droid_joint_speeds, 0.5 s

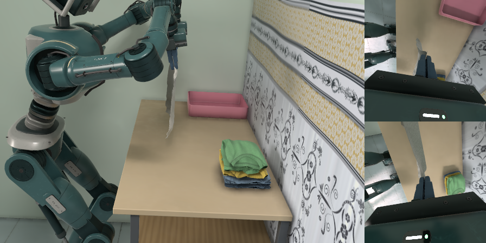R joints 105 31 -69 107 -79 99 -9, 411 -60 331, 21 20 -96, 98 -4 21, 2. L joints 117 41 -86 104 109 -105 -28, 421 168 329, 11 3 -99, 99 -6 11, 2. Torso joints 339. Base. Camera 341 -1385 646, 8 93 -37, 100 -6 6

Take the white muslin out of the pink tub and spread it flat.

[0.00, 0.00, 0.00, 0.00, 0.00, 0.00, 0.00, 1.00, 0.00, 0.00, 0.00, 0.00, 0.00, 0.00, 0.00, 0.95, 0.000, 0.000, 0.000, 0.000]
